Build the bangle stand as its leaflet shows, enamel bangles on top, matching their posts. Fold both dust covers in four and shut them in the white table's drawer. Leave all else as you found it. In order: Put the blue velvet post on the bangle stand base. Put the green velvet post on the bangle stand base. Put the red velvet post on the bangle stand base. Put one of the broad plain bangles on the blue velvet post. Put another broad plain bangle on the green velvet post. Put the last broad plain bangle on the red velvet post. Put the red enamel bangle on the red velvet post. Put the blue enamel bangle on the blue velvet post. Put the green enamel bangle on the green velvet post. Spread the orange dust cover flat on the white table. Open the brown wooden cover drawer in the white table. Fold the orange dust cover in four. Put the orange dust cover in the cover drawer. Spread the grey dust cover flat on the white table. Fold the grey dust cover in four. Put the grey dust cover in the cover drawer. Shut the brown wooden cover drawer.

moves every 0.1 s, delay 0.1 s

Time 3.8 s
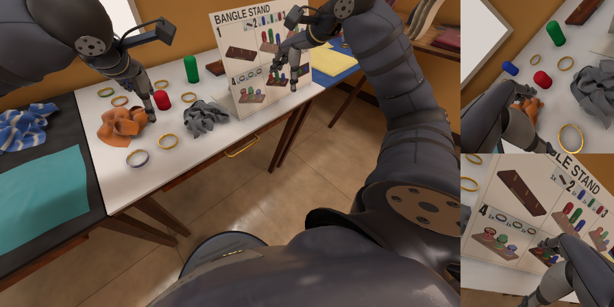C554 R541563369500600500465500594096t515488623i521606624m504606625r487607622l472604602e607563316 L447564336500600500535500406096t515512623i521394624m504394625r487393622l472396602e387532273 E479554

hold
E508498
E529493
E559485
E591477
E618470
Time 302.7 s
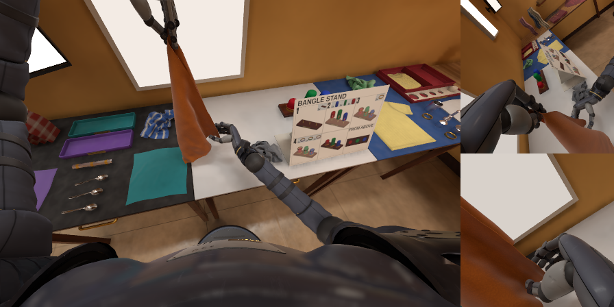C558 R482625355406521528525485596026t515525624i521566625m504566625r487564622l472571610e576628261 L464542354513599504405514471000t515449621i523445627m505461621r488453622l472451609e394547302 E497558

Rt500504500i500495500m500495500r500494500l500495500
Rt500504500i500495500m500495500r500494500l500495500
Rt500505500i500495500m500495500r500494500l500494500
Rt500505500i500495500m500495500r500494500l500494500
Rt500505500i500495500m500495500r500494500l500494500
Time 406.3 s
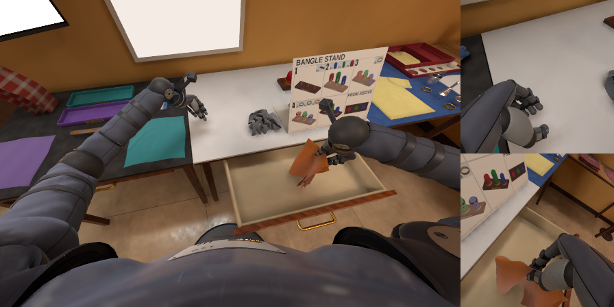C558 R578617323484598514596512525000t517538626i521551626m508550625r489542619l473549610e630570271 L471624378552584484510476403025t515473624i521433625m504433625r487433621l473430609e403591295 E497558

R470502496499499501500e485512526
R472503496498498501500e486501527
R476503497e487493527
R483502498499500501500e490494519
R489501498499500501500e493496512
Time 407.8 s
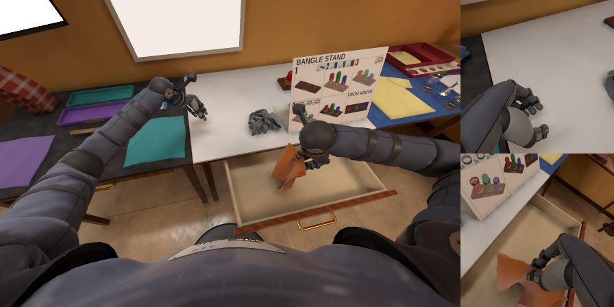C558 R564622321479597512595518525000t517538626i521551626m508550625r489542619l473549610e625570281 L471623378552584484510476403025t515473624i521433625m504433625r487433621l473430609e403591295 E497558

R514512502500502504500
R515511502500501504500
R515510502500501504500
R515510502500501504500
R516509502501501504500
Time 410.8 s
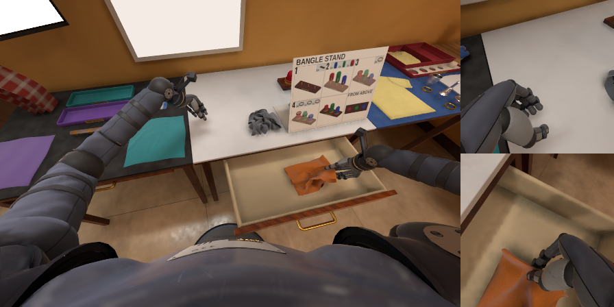C558 R613658329446583515584552518000t518538625i521552626m508550625r489542619l473549610e637558254 L471623378552584484510476403025t515473624i521433625m504433625r487433621l473430609e403591295 E497558

R512508503500500501500
R509506502
R506504501
hold
hold
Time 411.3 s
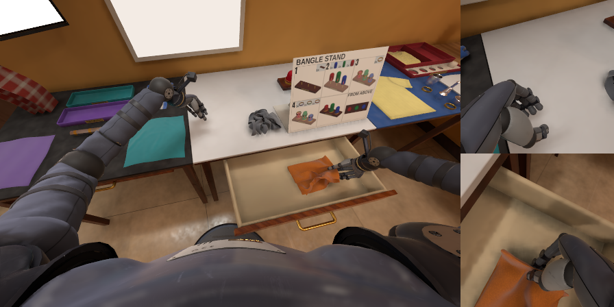C558 R618661330445582515583553518000t518538625i521552626m508550625r489542619l473549610e636560255 L471624378552584484510476403025t515473624i521433625m504433625r487433621l473430609e403591295 E497558

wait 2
Rt504545474r500501500
Rt502533483i498482492m496494496r499506502l499504500
Rt499509495i500502499m496509501r499514502l498514501
Rt497491499i499508498m498514500r498524503l498517500
Rt497487500i500515500m499514500r500518502l500513500
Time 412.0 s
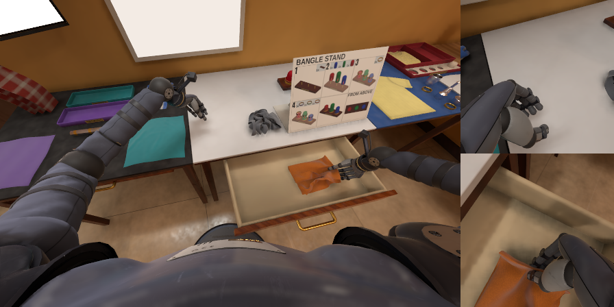C558 R618661330445582515583553518002t517539623i521555626m504558625r487555621l471561610e636560255 L471624378552584484510476403025t515473624i521433625m504433625r487433621l473430609e403591295 E497558

Rt498484501i500516499m499511500r500512500l501506499
Rt499493500i500508500m499505500l502504499
Ri500501500m500501500
Rt500501500
Rl500501500
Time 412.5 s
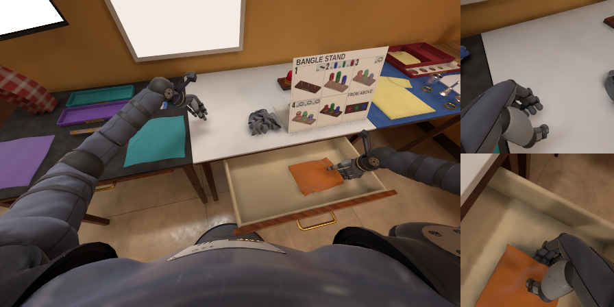C558 R618661330445582515583553518026t515526624i521567626m504567625r487567621l473569609e636560255 L471624378552584484510476403025t515473624i521433625m504433625r487433621l473430609e403591295 E497558

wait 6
R503500500500500499500
R506500501500500498500
R509499502500501497500
R511497502501501496500
R511496502501500494500
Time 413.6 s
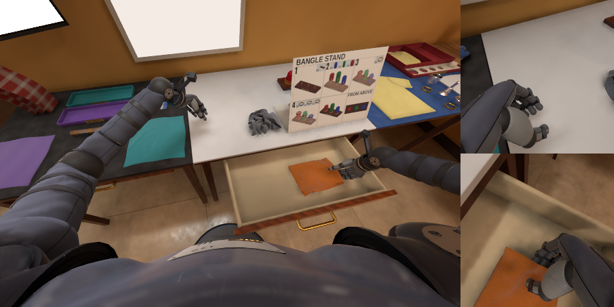C558 R622661330448584516585550518025t515526624i521567626m504567625r487567621l473569609e636559255 L471624378552584484510476403025t515473624i521433625m504433625r487433621l473430609e403591295 E497558

R510494501501500493500
R507491501501500492500
R505489501502500492500
R503488502502500493500
R502489501501500494500
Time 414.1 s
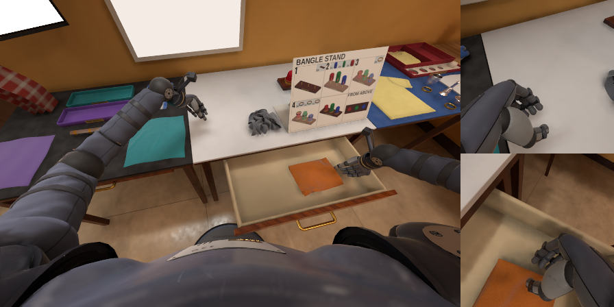C558 R627657331460590518591537519025t515526624i521567626m504567625r487567621l473569609e637557253 L471624378552584484510476403025t515473624i521433625m504433625r487433621l473430609e403591295 E497558

R500492500501500496500
R500495500501500497500
R500497500
hold
hold
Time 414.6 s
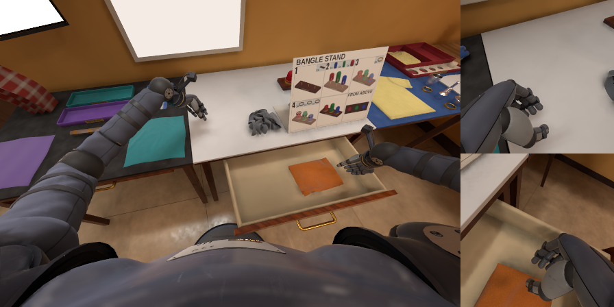C558 R627654331466592519593531519025t515526624i521567626m504567625r487567621l473569609e637556253 L471624378552584484510476403025t515473624i521433625m504433625r487433621l473430609e403591295 E497558

hold
R499493499501497498500 L503498499500499500500t500498500i500501500m500501500r500501500l500501500
R498484499501494496500 L507497498501497501500t500492498i500504499m500502499
R496475499502491494500 L511495497502496501500t500497500i500501500m500501500
R493470498503488493500 L513494496502496501500t501493498i500504499m500503499
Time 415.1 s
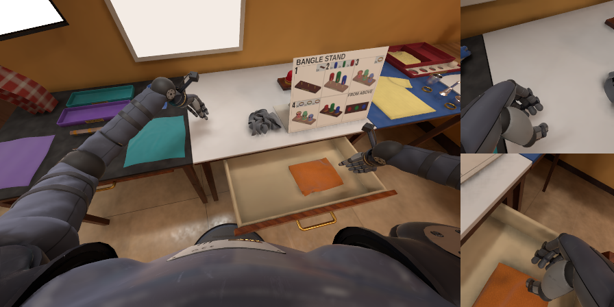C558 R626645331470594518592524530025t515526624i521567626m504567625r487567621l473569609e637553250 L474622377552585488514478404019t515469623i521435625m504434625r487434621l472431609e404591296 E497558

R491469498503486492500 L514494495502495502500t500504501i500499500m500500501
R489472499503486492500 L514495495502495502500
R490477501504486494500 L515495495502495502500i500498501
R490482501505485496500 L515496495502495502500
R489484501505484497500 L515496495502495501500
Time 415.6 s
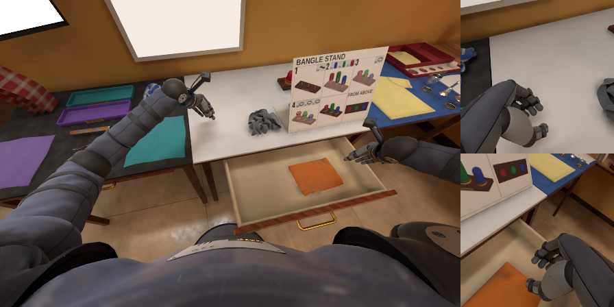C558 R621633331477596518584510553025t515526624i521567626m504567625r487567621l473569609e638546243 L481620375549587496523482405022t515472624i521434625m504435626r487434621l473431609e407592297 E497558

R488484500505484498500e500492486 L515497494502494501500
R486484500505485498500 L515498493502494502500
R485485501505485498500 L514499493502495502500
R484486501505485497500 L514500493502495501500
R482486502505485497500 L514500493501495501500
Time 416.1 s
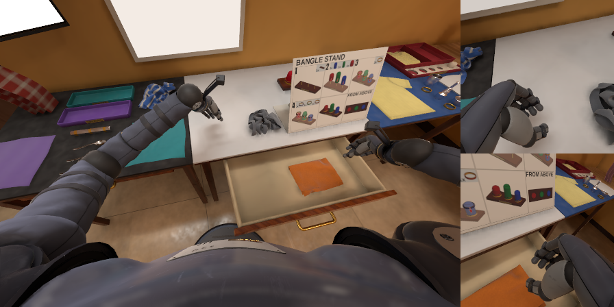C558 R613625331476595520564500576025t515526624i521567626m504567625r487567621l473569609e637542237 L489619372547588504534486407023t515472624i521434626m504435626r487434621l473431609e413595298 E497558

R482487501505485498500 L514501492500496501500
R482488501505484498500 L514502492500497501500
R481489501506484498500 L513502491501497501500
R481490502506485498500 L512503491501496501500
R481492501505485497500 L512504490500496501500e508502502
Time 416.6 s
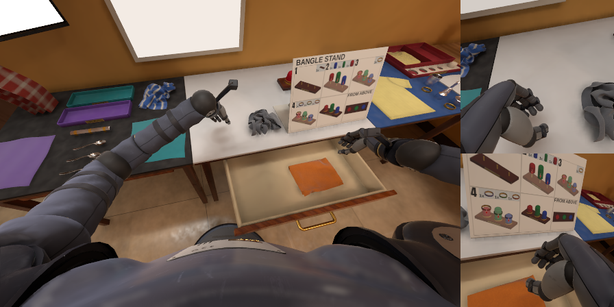C558 R603618332475594522539489592025t515526624i521567626m504567625r487567621l473569609e637539235 L497620367545589509541488410023t515472624i521434626m504435626r487434621l472431609e419597299 E497558

R481494501505485497500 L512504490500497501500
R482496502505485499500 L511503491500497501500
R482497502506485501500 L512504490500497501500
R482498501506485502500 L512505491501496501500
R483498501506484502500 L512506491501496501500
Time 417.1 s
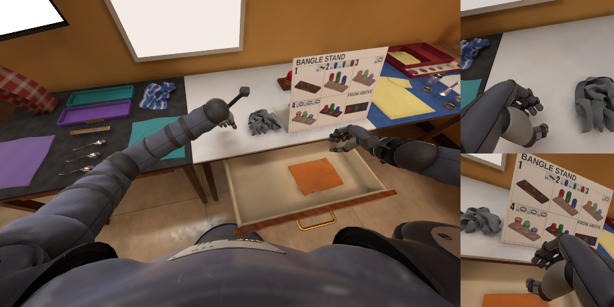C558 R592616333469592524510478597025t515526624i521567626m504567625r487567621l473569609e637540235 L503622362543590512548489413023t515472624i521434626m504435626r487434621l472431609e425599300 E497558

R482498502506484502500 L512506491500497500500
R481497503506485502500 L512506492500496500500
R481498503505485502500 L513507494501496501500
R481499502505485502500 L513507495501496501500
R481499502506485502500 L512508497500497501500
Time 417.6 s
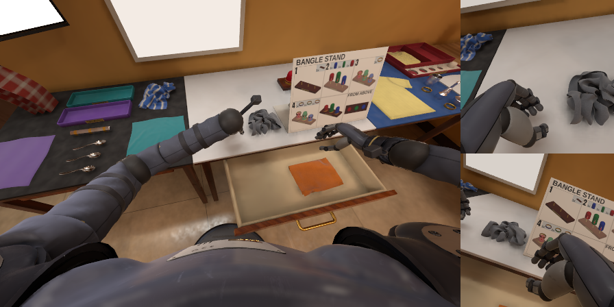C558 R581615334459588523482468593025t515526624i521567626m504567625r487567621l473569609e637541240 L510626358541590516554491416023t515472624i521434626m504435626r487434621l472431609e432602299 E497558

R480498503506485502500 L512509498
R480499503506485502500 L511511499500499500500
R479499503506485502500 L510512500
R481499503505486502500 L509511501e507500501
R483500503504488502500 L507509501
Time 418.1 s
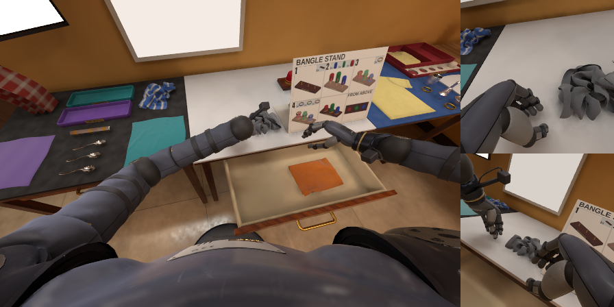C558 R570614336450584520458457580025t515526624i521567626m504567625r487567621l473569609e638546247 L516632358540590517556491417023t515472624i521434626m504435626r487434621l473431609e438603299 E497558

R487500502504491501500 L504507501
R491499501503494500500 L503505501
R496499501501497500500 L502502500
hold
R500500500 L500500500
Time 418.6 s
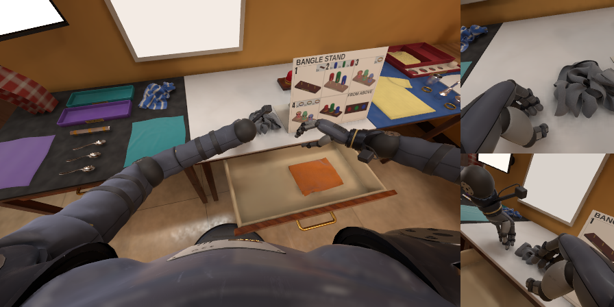C558 R566614337447583518451453574025t515526624i521567626m504567625r487567621l473569609e638551249 L518634358540590517556491417023t515472624i521434626m504435626r487434621l473431609e439604298 E497558

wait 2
L502500501
L505500502
L508500503
L509501504
L511501504
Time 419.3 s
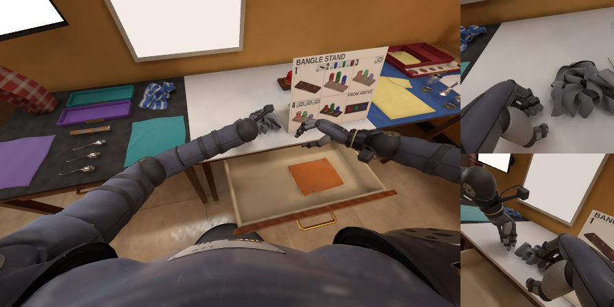C558 R566614337447583518451453574025t515526624i521567626m504567625r487567621l473569609e638551249 L520635359540590517556491417023t515472624i521434626m504435626r487434621l473431609e443603299 E497558

L511501504
L511500504e510493505
L510500504e508490507
L509500505e507491507
L508500504e507492506
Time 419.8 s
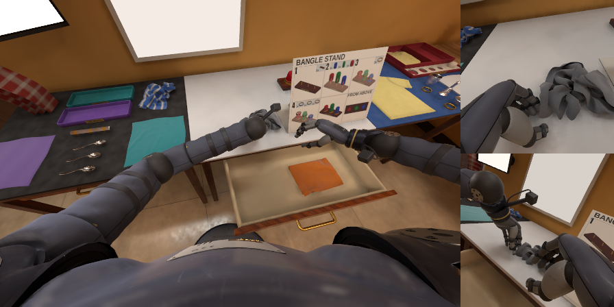C558 R566614337447583518451453574025t515526624i521567626m504567625r487567621l473569609e637551249 L526635362540590517556491417023t515472624i521434626m504435626r487434621l472431609e448600302 E497558

L506499503e505492505
L504499502e502493505
hold
hold
hold
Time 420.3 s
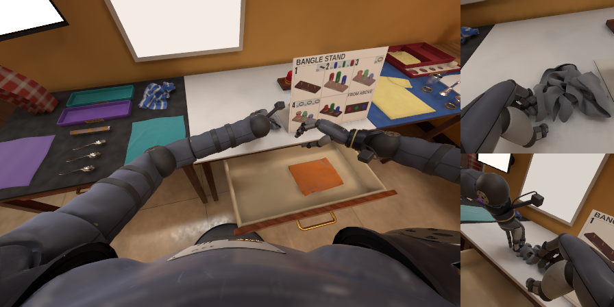C558 R566614337447583518451453574025t515526624i521567626m504567625r487567621l473569609e638551249 L529635363540590517556491417023t515472624i521434626m504435626r487434621l473431609e449597303 E497558

hold
Lt500495500i500505500m500506499r500504500l500505500
L499500501e498494504
L499501502500501501500i500506500m500506500r500505500l500505500e497491506
L498500503t500496500i500506500m500505500r500505500l500505500e497492505
L498500503500500500500t500497500i500506500m500505500r500505500l500505500e497493504
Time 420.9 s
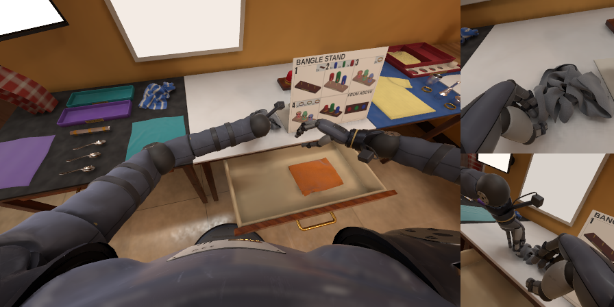C558 R566614337447583518451453574025t515526624i521567626m504567625r487567621l473569609e638551249 L529635364539590517555492417011t515467624i521441626m504442625r487439621l472437609e448594305 E497558

L498500503t500496500i500506500m500505500r500505500l500505500e497493504
L498500503t500496500i500506500m500505500r500505500l500505500e497492505
L498500502t500496500i500506499m500505500r500505500l500505500e498493505
L498499502t500496500i500507498m500505500r500505500l500505500e498493504
L499500502t500496500m500505500r500505500l500506500e499493504
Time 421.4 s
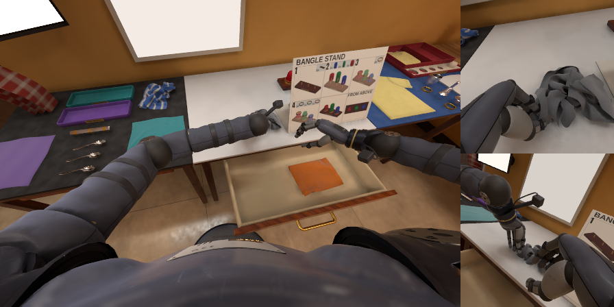C558 R566614337447583518451453574025t515526624i521567626m504567625r487567621l473569609e638551249 L528635365539590517555491417000t515462625i521449626m504449625r487447622l472445609e447590308 E497558

Lt500494500m500504500r500505500l500506500e499493504
L499500501t500493500r500504500
Lt500492499
Li500502500
Lt502480492i499509496m501505497
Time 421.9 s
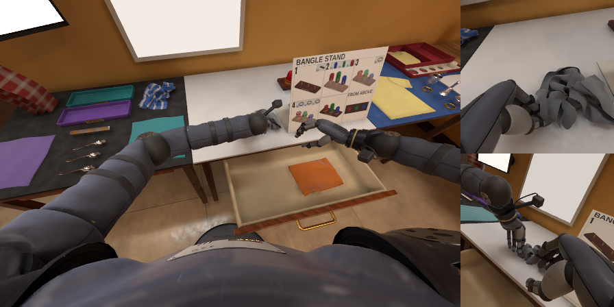C558 R566614337447583518451453574025t515526624i521567626m504567625r487567621l473569609e638551249 L527635366539590517555491417000t515460626i521449626m504452626r487453622l472451609e446588309 E497558

Lt504466482i498518491m501510494
Lt507457473i497525487m501513492
hold
Lt507460475
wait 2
R500498500 L500498500e500495501
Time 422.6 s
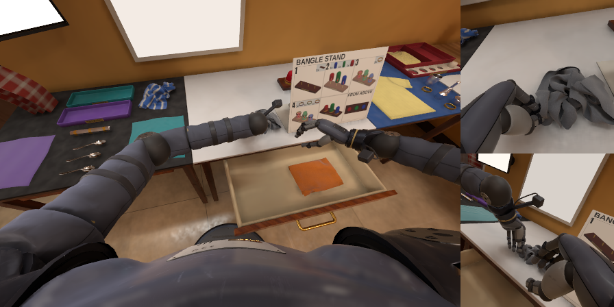C558 R566614337447583518451453574025t515526624i521567626m504567625r487567621l473569609e638551249 L527635366539590517555491417000t514454624i521448626m505455625r487453622l472451609e446588309 E497558

R500492500e500492500 L500492500e500489501
R499485499e500485500 L500485500e500484501
R499478499e500480500 L500478499e500480501
R500475500e500477499 L499475499e500478501
R500476500e500478500 L499476500e500478500
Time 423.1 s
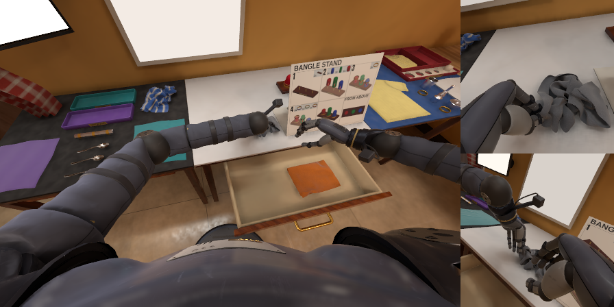C558 R566613337447583518451453574025t515526624i521567626m504567625r487567621l473569609e638550249 L527634366539590517555492417000t514454624i521448626m505455625r487453622l472451609e446587309 E497558

R500477500e500478500 L500477500e500478500
R499478500e500478500 L500478500e501479500
R499479500e500479501 L500479500e500479500
R500480500e500480500 L500480500e500479500
R500482500e500481500 L500482500e500480500
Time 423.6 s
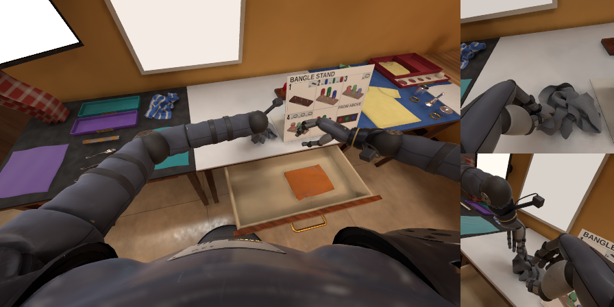C558 R566612337447583518451453574025t515526624i521567626m504567625r487567621l473569609e638551249 L527634366539590517555491417000t514454624i521448626m505455625r487453622l472451609e446588309 E497558

R500487500e500485501 L500487499e501483499
R500495500 L500494500
L500499500
R500500500
hold
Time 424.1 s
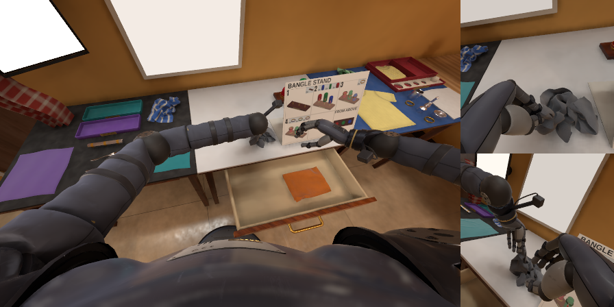C558 R566614337447583518451453574025t515526624i521567626m504567625r487567621l473569609e637551249 L527635366539590517555491417000t514454624i521448626m505455625r487453622l472451609e446588309 E497558

hold
L497492500501501500500
L494484500501502501500
L491476500501502501500
L488471500502503501500
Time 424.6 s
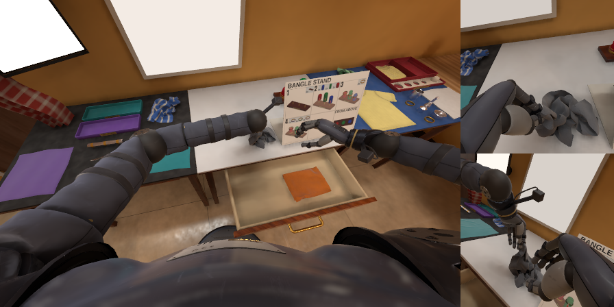C558 R566614337447583518451453574025t515526624i521567626m504567625r487567621l473569609e637551249 L525629366539591517553493416000t514454624i521448626m505455625r487453622l472451609e443585310 E497558

L488468500502504501500e484484506
L488468500502503501500e485483506
L488468500502503501500e486485505
L489469500502503502500e487486504
L489469500502504502500e487484504
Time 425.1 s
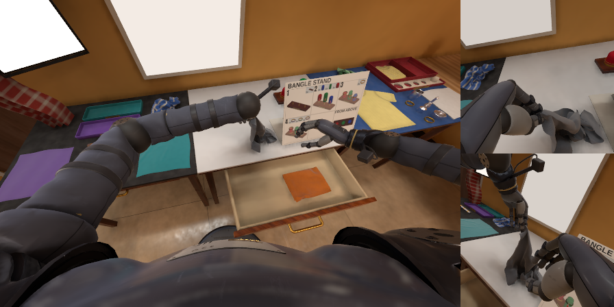C558 R566614337447583518451453574025t515526624i521567626m504567625r487567621l473569609e638551249 L518611366538591519548498412000t514454624i521448626m505455625r487453622l472451609e435577313 E497558

L488469500502504501500e487483504
L488469499502503501500
L489468499502504501500
L489468500502504501500
L488469500503504501500
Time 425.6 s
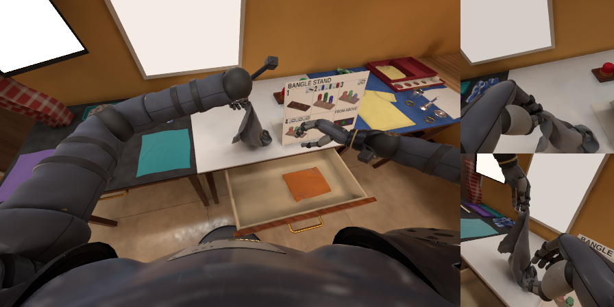C558 R566614337447583518451453574025t515526624i521567626m504567625r487567621l473569609e638551249 L512594366537591520541503409000t514454624i521448626m505455625r487453622l472451609e428569315 E497558

L489469500503504501500e488482501
L489469500502504501500
L489469499502504500500
L488469499503504501500
L488468500503504501500
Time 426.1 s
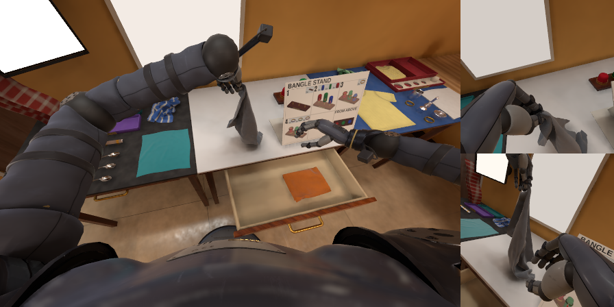C558 R566614337447583518451453574025t515526624i521567626m504567625r487567621l473569609e638551249 L506577366537590522534508406000t514454624i521448626m505455625r487453622l472451609e421560314 E497558

L489468500502505501500
L489468499502505501500e489481498
L489469499503504501500
L489468499503504501500
L489469500502504501500
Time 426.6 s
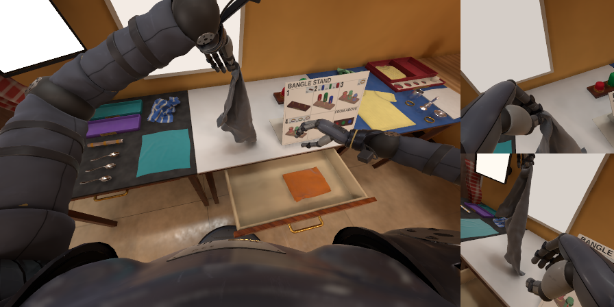C558 R566614337447583518451453574025t515526624i521567626m504567625r487567621l473569609e638551249 L500559365537590523526514404000t514454624i521448626m504455625r487453622l472451609e415551313 E497558

L490471500502503500500
L491475500502503500500
L493481500502503501500
L495487499
L498493499
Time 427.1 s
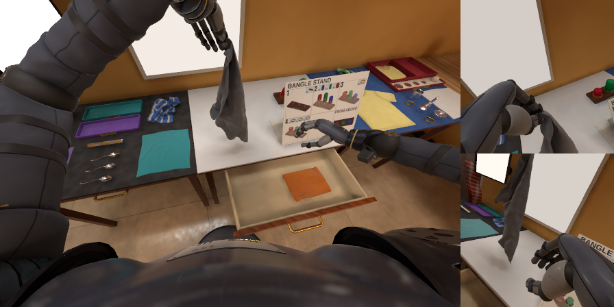C558 R566614337447583518451453574025t515526624i521567626m504567625r487567621l473569609e638551249 L495546365538590524520517404000t514454624i521448626m504455625r487453622l472451609e413546312 E497558

hold
hold
hold
hold
hold
